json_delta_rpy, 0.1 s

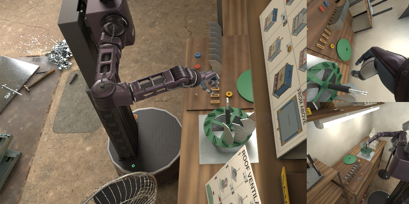R 439 -371 253, 46 -21 -86, 55 83 8, 9, tips 13 24 104, 13 55 105, 5 36 62, -8 34 55, -17 33 50. Base. Camera 379 -1284 1356, -13 62 -77, 98 -2 -18

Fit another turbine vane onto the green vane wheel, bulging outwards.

{"arm": {"position": {"x": 0.8, "y": 20.1, "z": -2.1}, "rotation": {"roll": 0.0, "pitch": 0.0, "yaw": 2.7}}}
